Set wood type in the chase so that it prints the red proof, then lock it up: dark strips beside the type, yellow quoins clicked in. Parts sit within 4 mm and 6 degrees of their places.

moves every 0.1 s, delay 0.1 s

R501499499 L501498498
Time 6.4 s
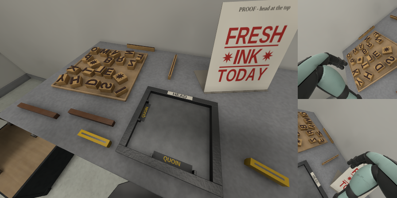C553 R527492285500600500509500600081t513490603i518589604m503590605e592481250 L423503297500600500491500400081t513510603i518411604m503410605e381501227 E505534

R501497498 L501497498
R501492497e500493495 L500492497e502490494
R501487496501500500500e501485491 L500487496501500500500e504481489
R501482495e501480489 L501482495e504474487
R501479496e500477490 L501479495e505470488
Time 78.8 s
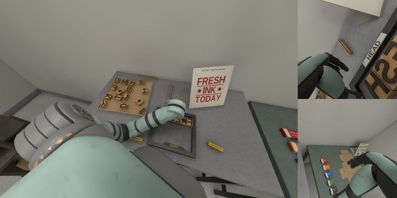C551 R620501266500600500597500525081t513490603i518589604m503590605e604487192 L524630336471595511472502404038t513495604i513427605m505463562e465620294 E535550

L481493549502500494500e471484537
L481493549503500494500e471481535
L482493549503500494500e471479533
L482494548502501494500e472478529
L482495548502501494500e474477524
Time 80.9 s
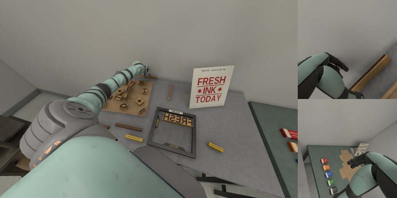C552 R620501266500600500597500525081t513490603i518589604m503590605e604487192 L494632424506597524474524407038t513495604i513427605m505463562e441588333 E535550

hold
hold
L501498498
L501498497
hold
hold
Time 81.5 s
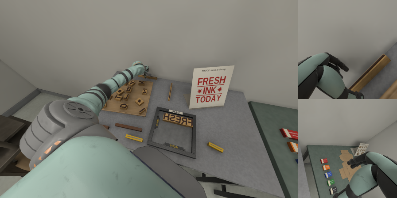C552 R620501266500600500597500525081t513490603i518589604m503590605e604487192 L494632424506597524474524407038t513495604i513427605m505463562e441589333 E535550

hold
L500501502500500499500t500495500i500505500
L500505504t500489500i500511500
L501507505t500489500i500512500
L502508505t500489500i500512500
L502509504t500491500i500506500
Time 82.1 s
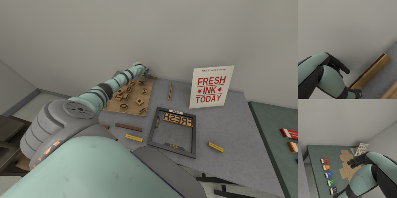C552 R620501266500600500597500525081t513490603i518589604m503590605e604487192 L495634425507597523474524407027t513488605i513434605m505463562e443588333 E535550

L501509503t499501500i500502500
L500508502t500496499i501507499
L500507501t500499500i500502500
L501506501t500497499i500503499
L500504500t501491498i501508498m500500498
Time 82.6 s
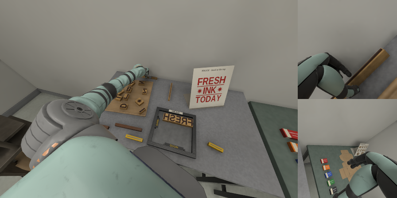C552 R620501266500600500597500525081t513490603i518589604m503590605e604487192 L495640428507597523474524407013t513480604i513445605m505463562e448589334 E535550

Lt499500500i499500500m500500501
L500499499t500496499i500504499m500501500
Lt499502501i499495501m500500501
hold
Lt500502501
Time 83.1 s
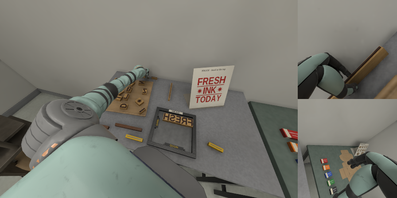C552 R620501266500600500597500525081t513490603i518589604m503590605e604487192 L495642428507597524474525407007t513475603i513448604m506464562e449589334 E535550

hold
hold
L499497499
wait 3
Lt500495500i501504500
hold
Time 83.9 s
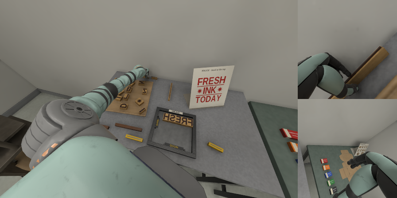C552 R620501266500600500597500525081t513490603i518589604m503590605e604487192 L495641429507597524474525407011t513477604i513445605m506463562e449589334 E535550

Lt500495500i500505500
Lt500495500i500504500
Lt500496500i500504500
Lt500498499i500502499
Lt501492497i502508497m500500499
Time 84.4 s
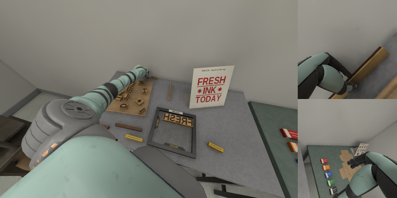C552 R620501266500600500597500525081t513490603i518589604m503590605e604487192 L495641429507597524474525407003t513472605i513449606m506463562e449589334 E535550

Lt501486495i502514495m500500497
L500496499t501484494i502515494
L500492499m500500497
L500486498i503514494m500500497
L499478498
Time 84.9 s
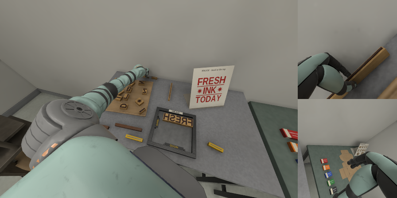C552 R620501266500600500597500525081t513490603i518589604m503590605e604487192 L495641429507597523474524407001t513471604i513451605m506463560e449588334 E535550

L501474494m500500497
L505476485e484498499
L509481473
L513487461t504485495m500500498
L517492453
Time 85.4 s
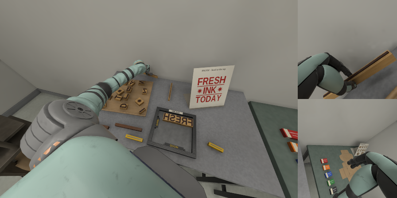C552 R620501266500600500597500525081t513490603i518589604m503590605e604487192 L497630424507597524474525407001t512470604i515452605m506463556e441588333 E535550

L519495448
L520495446t504484494m500499498
L519495447
L519496447499501500500
L519496447
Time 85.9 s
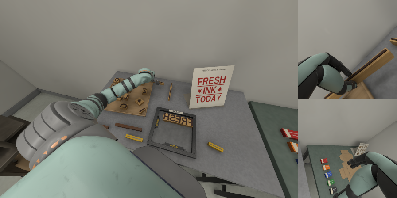C552 R620501266500600500597500525081t513490603i518589604m503590605e604487192 L507626395507597524474525407001t513471604i515452605m506462553e435598324 E535550

L519497447e508518482
L519498447e511519481
L519499447e515520479
L520502447e518521476
L520503447e519521474
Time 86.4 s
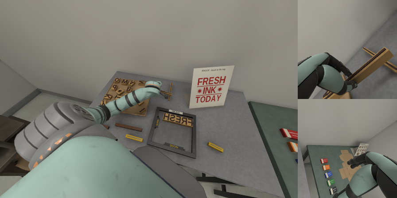C552 R620501266500600500597500525081t513490603i518589604m503590605e604487192 L518625367507597524473525407001t513471604i515452605m506462552e439609313 E535550

L519505447e519520472
L519505448e520518471
L518505448e520515470
L518505448e520513469
L518505448e520511469
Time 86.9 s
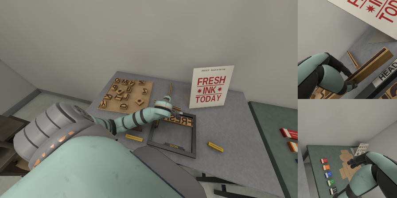C551 R620501266500600500597500525081t513490603i518589604m503590605e604487192 L528628338507597524473525407001t513471604i515452605m506462552e450619297 E535550

L518505450t504484494e519509470
L516504453e517506471
L513503462
L508502475
L504501486
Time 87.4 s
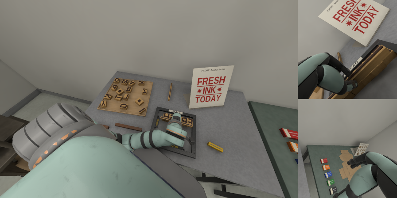C551 R620501266500600500597500525081t513490603i518589604m503590605e604487192 L537631314507597524473525407002t514471604i515452605m506462552e459624282 E535550

hold
hold
hold
hold
hold
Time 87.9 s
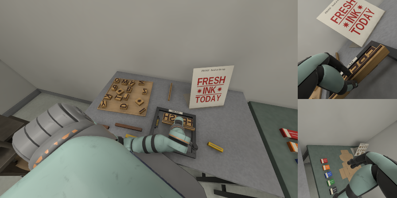C551 R620501266500600500597500525081t513490603i518589604m503590605e604487192 L539632309507597523473524407002t515471604i515452605m506462552e460624279 E535550

L498499500
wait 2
L498498500
hold
L498500500499500500500
L498505501493499502500
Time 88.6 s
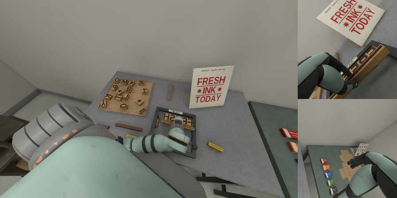C551 R620501266500600500597500525081t513490603i518589604m503590605e604487192 L539632309507597523473524407002t515471604i515452605m506462552e460624279 E535550

L498511502487497504500
L498514501490497503500
L499514500
L499510500e495500506
L498506500
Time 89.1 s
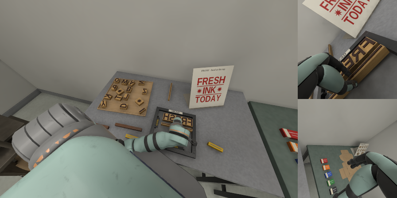C551 R620501266500600500597500525081t513490603i518589604m503590605e604487193 L538639309502599510475510404002t515471604i515452605m506462552e461624276 E535550

L500502499
L502500498
L502499499
hold
hold
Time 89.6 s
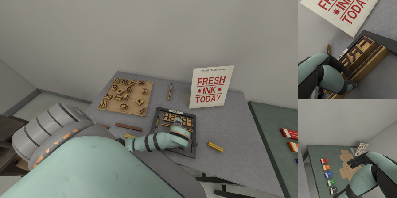C551 R620501266500600500597500525081t513490603i518589604m503590605e604487193 L539641309502599510475510404002t515471604i515452605m506462552e462624277 E535550

hold
Lt502488496i500510497
Lt501496499i500503499
Lt500501500i501500500
Lt500501500i501499500
Lt500502500i500498500
Lt500502500i500498500
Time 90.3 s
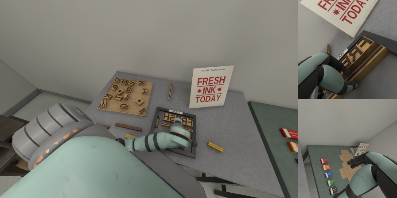C551 R620501266500600500597500525081t513490603i518589604m503590605e604487193 L539641309502599510475510404004t515473604i515450605m506462552e462624277 E535550

Lt500504500i500497500
Lm500500501
Lt500503500i499497500m500501504
Lt499501500i498498500m500501505
L499498499t499501500i498498500m500500505
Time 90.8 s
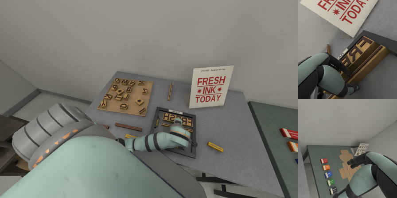C551 R620501266500600500597500525081t513490603i518589604m503590605e604487192 L539641309502599510475510404010t514477605i515446605m506462554e462624277 E535550

L498494499m500500505
L498490500m500500502
L499487500t499500500m500500502
L499487500m500500502
L499491499
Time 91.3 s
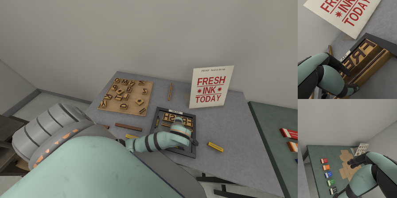C551 R620501266500600500597500525081t513490603i518589604m503590605e604487192 L539637309502599510475510404011t513477605i513444605m506463560e463624276 E535550

hold
Lm500500501
hold
Lt500503500i500497500
L499498501502500500500t500508500i500491500
L499497501503501499500t500514500i500486500
L500497502504501498500t500514500i500486500
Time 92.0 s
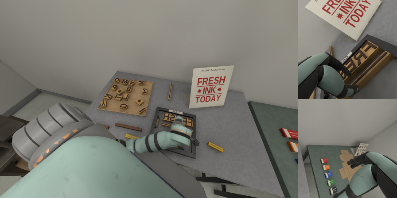C551 R620501266500600500597500525081t513490603i518589604m503590605e604487192 L539635309502599511475512404016t513480605i513441605m506463562e464624275 E535550

L500497503505501498500
L500497502505501499500
L500497502505501499500
L500496503506501498500e496499512
L500496503506501498500
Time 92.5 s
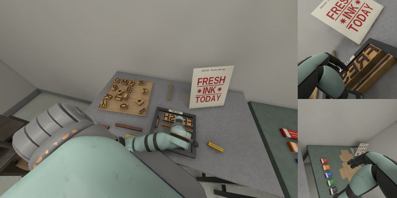C551 R620501266500600500597500525081t513490603i518589604m503590605e604487192 L540634311505598520474521406036t513494605i513427605m506463562e462624279 E535550

L500497502504501498500
L500499501503501499500
L499504500
L498509500
L498510500
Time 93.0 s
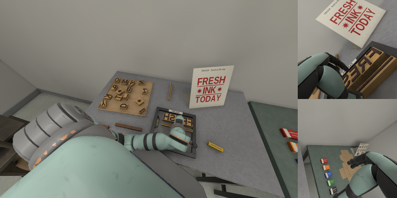C551 R620501266500600500597500525081t513490603i518589604m503590605e604487192 L541635312507596527473528408037t513494605i513427605m506463562e460623283 E535550

L499509501
L501504505
L502500510
L502499513
L503498514e503497512
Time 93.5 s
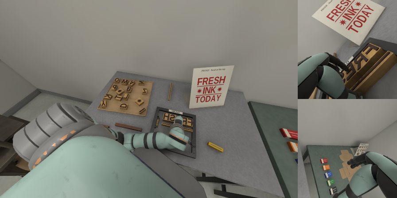C551 R620501266500600500597500525081t513490603i518589604m503590605e604487193 L541639315507596527473528408037t513494605i513427605m506463562e459623285 E535550

L503498513e503497512
L502498513e503497510
L502498511e502498508
L502499509e502498507
L500499505t500499500
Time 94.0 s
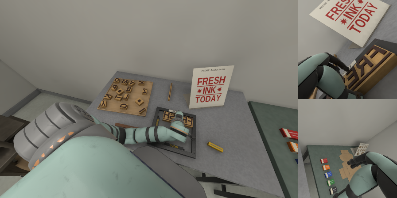C551 R620501266500600500597500525081t513490603i518589604m503590605e604487192 L543639322507596527473528408037t513495605i513427605m506463562e461622290 E535550

hold
L498497498
L498494496
L498489497
L498485499
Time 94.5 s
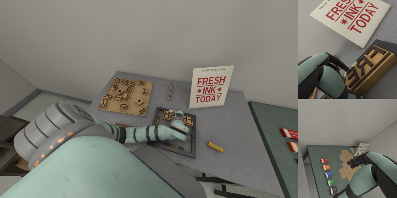C551 R620501266500600500597500525081t513490603i518589604m503590605e604487192 L544638322508596527473528408037t513494605i513427605m506463562e461622291 E535550

L499489499
hold
hold
hold
L497496501500499500500t500501500
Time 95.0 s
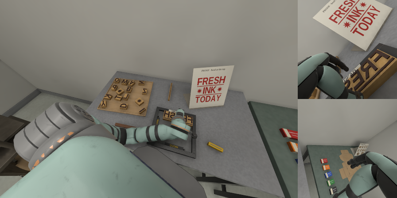C551 R620501266500600500597500525081t513490603i518589604m503590605e604487192 L543634322507596527473528408036t513494605i513427605m506463562e462622290 E535550

L495493502500498500500
L488491506499494500500
L480490511497490500500e499502493
L472491516496487500500
L466494520496484501500
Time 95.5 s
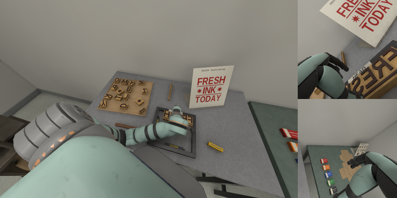C551 R620501266500600500597500525081t513490603i518589604m503590605e604487192 L539631325505597525481526405037t513495605i513427605m506463562e462622287 E535550

L464495521496483501500
L464495521496482500500e500502489
L464496520496482500500e502501491
L463496521496482500500e504501492
L463498521496482500500e504500494
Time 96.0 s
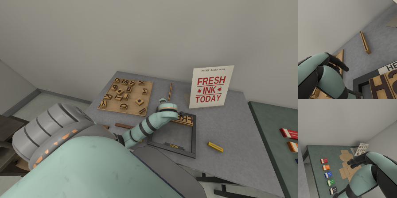C551 R620501266500600500597500525081t513490603i518589604m503590605e604487192 L518628337498599516515516402037t513495605i513427605m506463562e461624281 E535550

L464500521496482499500e504500497
L463501521496482499500
L463503521496482499500
L463503521496483498500
L464503521497483498500e503498508
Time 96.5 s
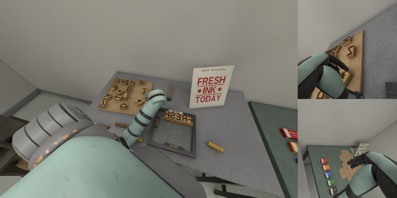C551 R620501266500600500597500525081t513490603i518589604m503590605e604487192 L498630349497600506547507412037t513495605i513427605m506463562e464624278 E535550

L465503520497483498500e502498510
L468503518497485498500
L477502513498489499500
L486501508499493500500
L493499503
